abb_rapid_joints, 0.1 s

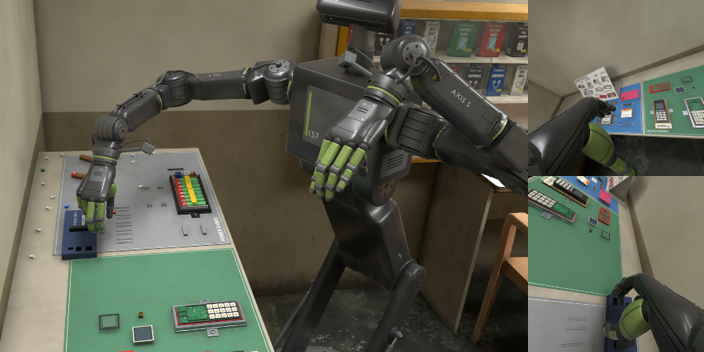R joints 64 61 -72 88 85 -53 -13, 532 -314 76, -6 -4 -100, 81 59 -7, 51, tips 15 16 124, 23 81 125, 6 83 125, -10 40 66, -21 39 60. L joints 112 66 -70 108 86 -98 41, 445 309 413, 0 0 -100, -100 0 0, 96, tips 15 12 123, 21 -106 124, 4 -106 125, -13 -107 122, -28 -104 102. Torso joints 471. Base. Camera 1194 864 840, -65 -63 -43, -72 69 7
T_ROB_R: MoveAbsJ [64.1,61.3,-71.7,88.4,84.9,-52.6,-13.1], vmax, fine, tool0;
T_ROB_R: g_MoveTo 50.7;
T_ROB_R: Set_thumb [14.9,16.0,124.4];
T_ROB_R: Set_index [23.5,80.6,125.5];
T_ROB_R: Set_middle [6.3,82.7,125.4];
T_ROB_R: Set_ring [-9.6,40.2,66.2];
T_ROB_R: Set_little [-21.3,39.2,59.7];
T_ROB_L: MoveAbsJ [112.0,65.5,-70.3,107.8,86.0,-97.5,41.0], vmax, fine, tool0;
T_ROB_L: g_MoveTo 96.0;
T_ROB_L: Set_thumb [15.1,12.0,123.1];
T_ROB_L: Set_index [21.1,-105.7,124.2];
T_ROB_L: Set_middle [4.0,-106.2,125.3];
T_ROB_L: Set_ring [-12.5,-106.9,121.5];
T_ROB_L: Set_little [-28.1,-104.4,102.2];
Set_torso [471.0];
Set_base [0.0,0.0,0.0];

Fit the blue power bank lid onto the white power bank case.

T_ROB_R: MoveAbsJ [63.0,59.5,-67.1,72.8,101.8,-58.9,-46.4], vmax, fine, tool0;
T_ROB_R: g_MoveTo 32.2;
T_ROB_R: Set_thumb [14.9,24.9,124.4];
T_ROB_R: Set_index [23.5,68.6,125.5];
T_ROB_R: Set_middle [6.3,70.7,125.4];
T_ROB_R: Set_little [-20.8,39.2,59.0];
T_ROB_L: MoveAbsJ [112.0,65.5,-70.3,107.8,86.0,-97.6,41.1], vmax, fine, tool0;
Set_base [0.1,0.0,0.0];
